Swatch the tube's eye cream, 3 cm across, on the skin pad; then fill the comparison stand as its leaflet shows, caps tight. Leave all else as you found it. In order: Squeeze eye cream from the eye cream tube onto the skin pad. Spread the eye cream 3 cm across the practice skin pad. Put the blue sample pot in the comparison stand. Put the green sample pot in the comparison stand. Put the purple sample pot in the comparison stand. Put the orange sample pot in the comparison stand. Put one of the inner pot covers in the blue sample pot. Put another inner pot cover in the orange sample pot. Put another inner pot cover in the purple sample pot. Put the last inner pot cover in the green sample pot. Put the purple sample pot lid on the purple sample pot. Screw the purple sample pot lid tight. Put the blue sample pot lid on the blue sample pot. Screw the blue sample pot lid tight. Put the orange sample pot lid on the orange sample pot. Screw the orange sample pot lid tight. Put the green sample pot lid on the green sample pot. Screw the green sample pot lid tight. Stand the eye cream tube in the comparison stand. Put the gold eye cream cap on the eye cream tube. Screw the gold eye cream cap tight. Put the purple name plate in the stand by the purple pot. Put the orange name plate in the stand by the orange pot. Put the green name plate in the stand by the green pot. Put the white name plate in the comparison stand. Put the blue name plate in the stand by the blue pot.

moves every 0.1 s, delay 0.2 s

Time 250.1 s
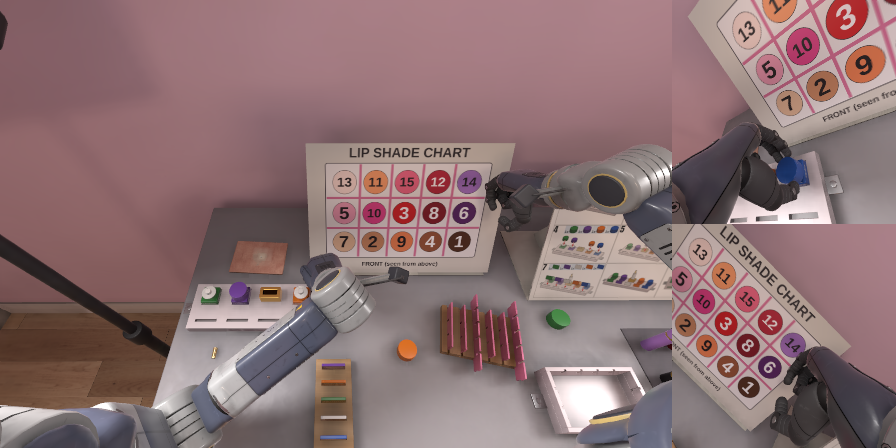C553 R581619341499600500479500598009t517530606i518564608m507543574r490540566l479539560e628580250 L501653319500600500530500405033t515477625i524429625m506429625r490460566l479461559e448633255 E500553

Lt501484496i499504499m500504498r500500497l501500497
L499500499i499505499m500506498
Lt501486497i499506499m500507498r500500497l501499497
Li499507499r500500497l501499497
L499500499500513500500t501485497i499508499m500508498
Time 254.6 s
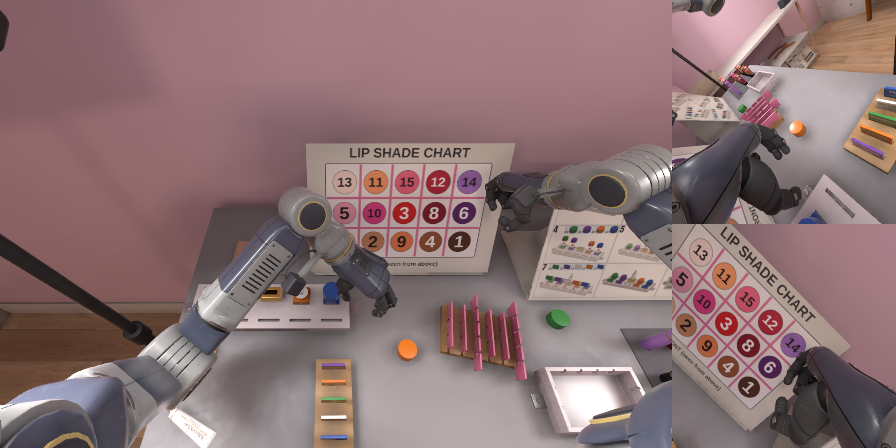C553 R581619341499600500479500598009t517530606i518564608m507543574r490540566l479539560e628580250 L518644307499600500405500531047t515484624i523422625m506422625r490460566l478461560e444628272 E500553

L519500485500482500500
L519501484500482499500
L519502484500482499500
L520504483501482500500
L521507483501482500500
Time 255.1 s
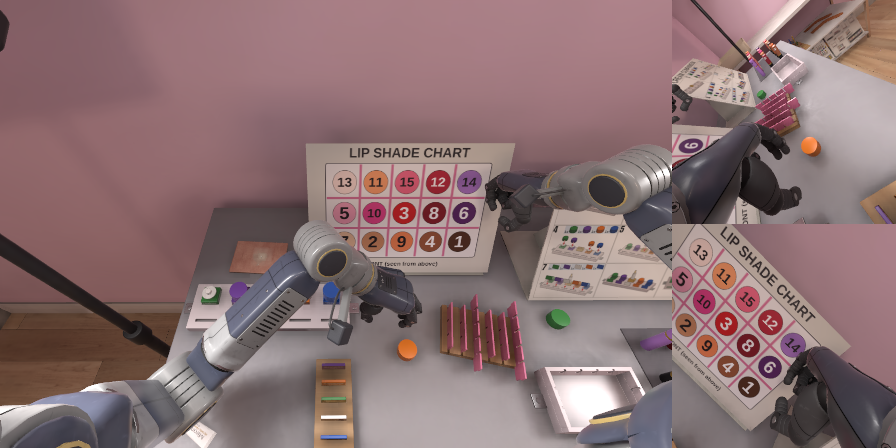C553 R581619341499600500479500598009t517530606i518564608m507543574r490540566l479539560e628580250 L529645299500600500400500496047t515484624i523422625m506422625r490460566l478461560e447631263 E500553

L518511485500484500500
L513515488500487500500
L507516493500491499500
L501514497500494499500
L499508499
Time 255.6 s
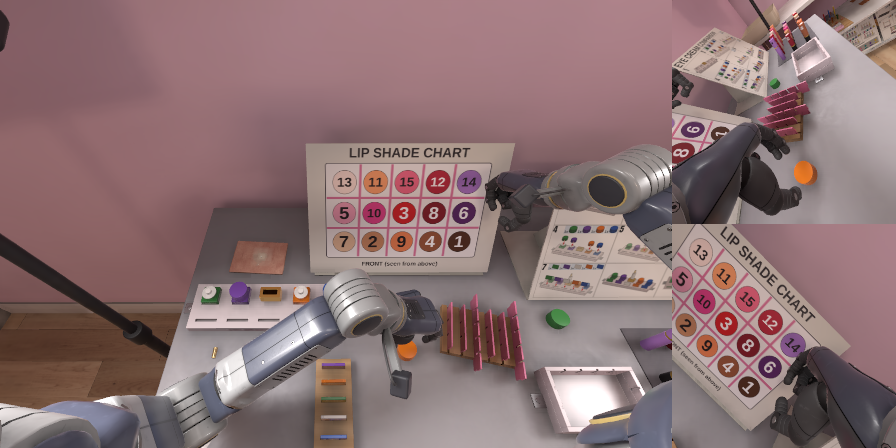C553 R581619341499600500479500598009t517530606i518564608m507543574r490540566l479539560e628580250 L539651292500600500405499467047t515484624i523422625m506422625r490460566l478461560e449633257 E500553

L499502500501499500500
hold
hold
L499504498
L499508498
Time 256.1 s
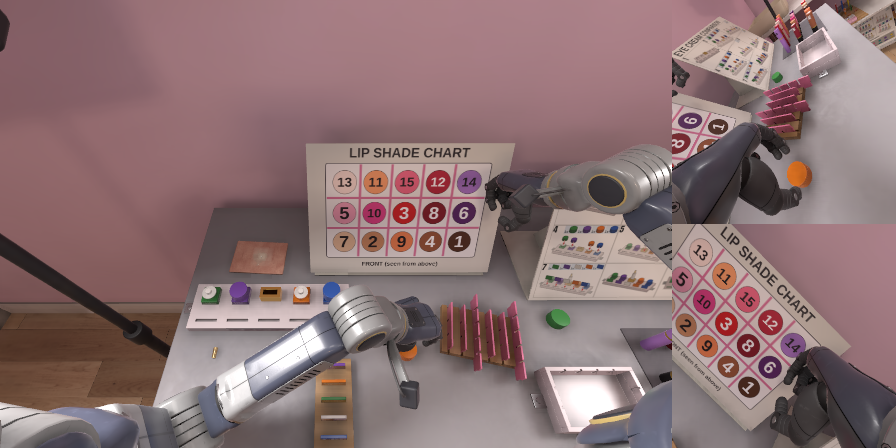C553 R581619341499600500479500598009t517530606i518564608m507543574r490540566l479539560e628580250 L539654292500600500407500463047t515484624i523422625m506422625r490460566l478461560e449634255 E500553

L499512499
L499513500t500498500i500502500m500503500
L499512499t500495500m500502500
L499509499t500498500m500502500
Lt500495499i500502500m500502500
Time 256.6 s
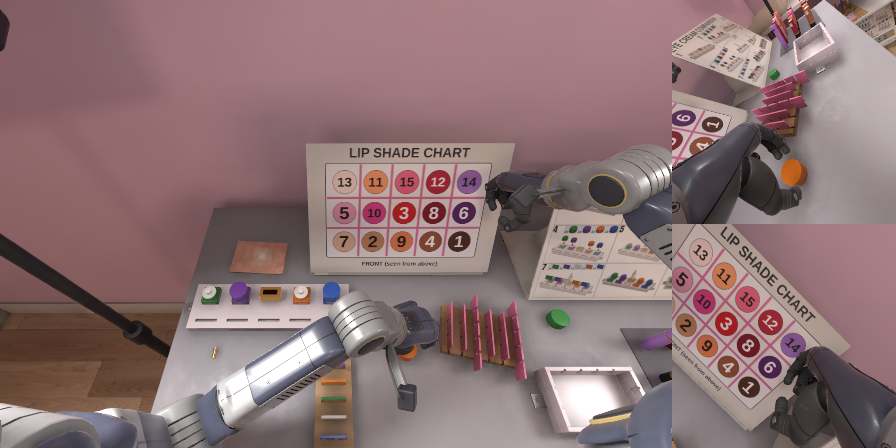C553 R581619341499600500479500598009t517530606i518564608m507543574r490540566l479539560e628580250 L539659292500600500407500464045t515483624i523423625m506423625r490460566l478461560e448634251 E500553

Lt500501500i500501500m500501500
Lt500497500i500504500m500503500
Lt500497500i500505500m500505500
hold
Lt500496500i500505500m500505500
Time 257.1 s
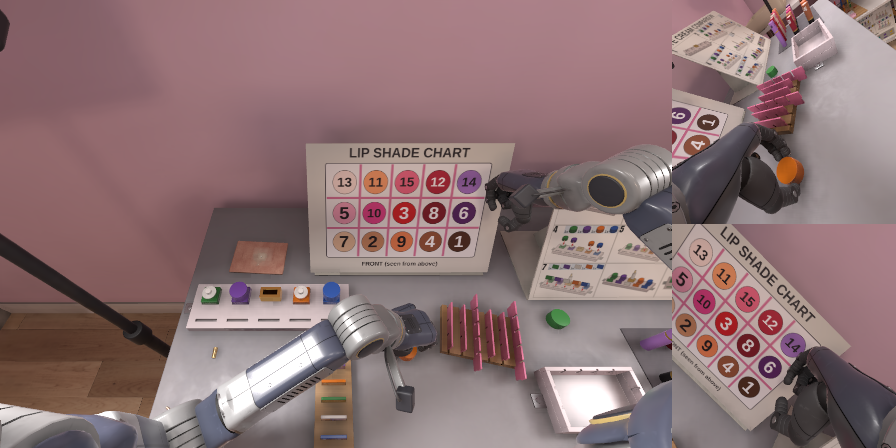C553 R581619341499600500479500598009t517530606i518564608m507543574r490540566l479539560e628580250 L539661291500600500407500464038t515479624i523427625m506426625r490460566l478461560e448634251 E500553

Lt499500500i501500500m501500500
L499500499t500494499i500502499m500502499r500500499l501500499
Lt501487497i499504499m500504498r500500497l501500497
Lt501484497i499507499m499507498
Lt501486497r500500497
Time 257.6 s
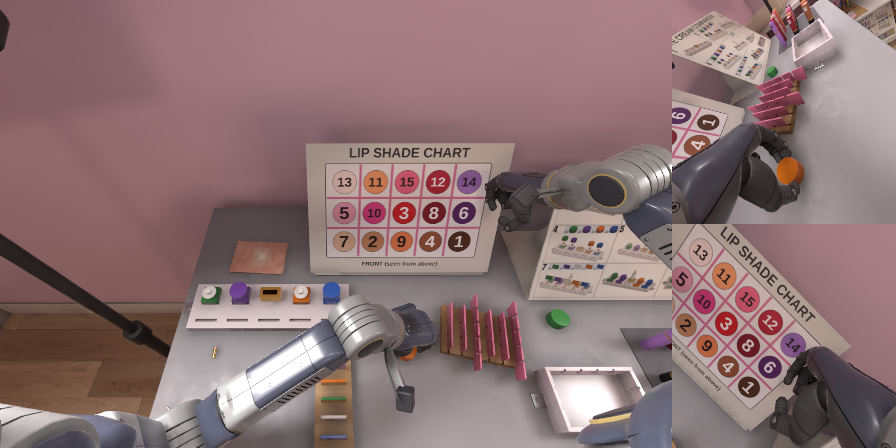C553 R581619341499600500479500598009t517530606i518564608m507543574r490540566l479539560e628580250 L539661291500600500407500464032t515477624i524430625m507430625r490460565l479461559e448634250 E500553

Lt501486497i499508498m500508498r500500497l500500498
Ll500500498
Li499508498r500500497l501500498
Lr500500497l501499498
L499499499
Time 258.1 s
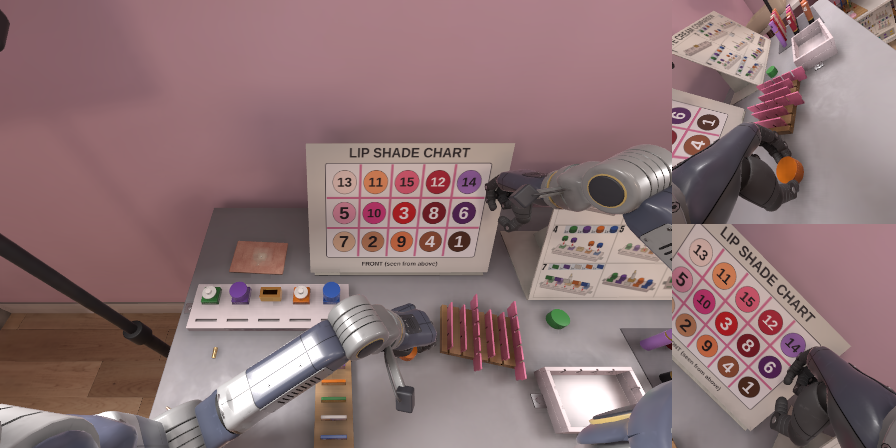C553 R581619341499600500479500598009t517530606i518564608m507543574r490540566l479539560e628580250 L539661291500600500407500464030t515476624i523430625m506430625r490460561l479460555e448634250 E500553

L499497499r500499497l500500498
L499494499500499500500l500500498
L497487501500496500500
L494480502500492500500
L491475503500488500500r499499499l500499499
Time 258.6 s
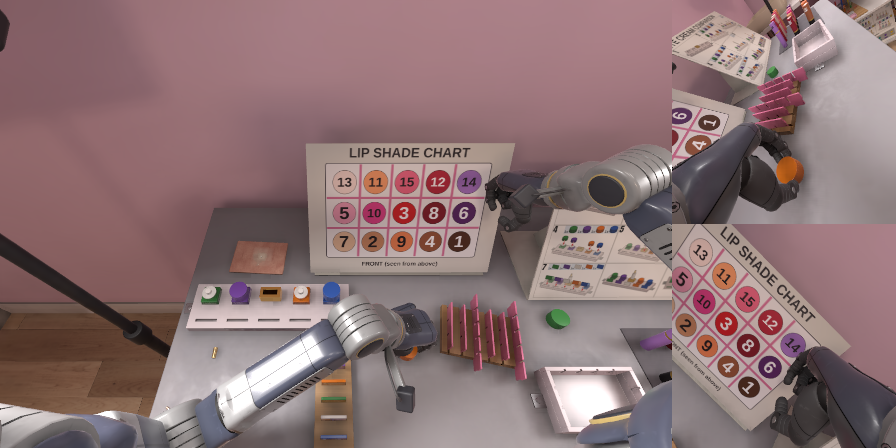C553 R581619341499600500479500598009t517530606i518564608m507543574r490540566l479539560e628580250 L539659291500600500407500462030t515476624i524430625m506430625r490459557l479460552e449634251 E500553

L488474504500484500500
L485477506500482500500
L483481508500482500500r500498499
L481485509500482500500
L480488509500481500500
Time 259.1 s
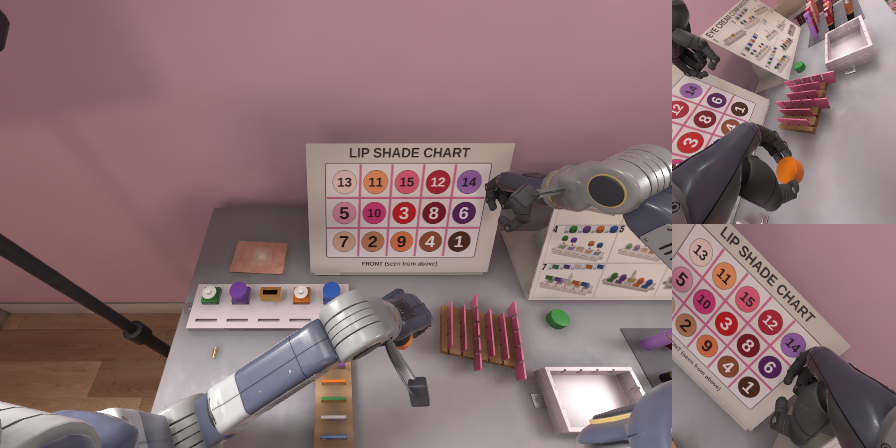C553 R581619341499600500479500598009t517530606i518564608m507543574r490540566l479539560e628580250 L533647295500600500421500438030t515476624i524431625m506430625r490458556l478459551e449634252 E500553

L480491509500481501500
L480494509500482501500
L480496509500482500500
L480497509500481500500
L480497509500481501500
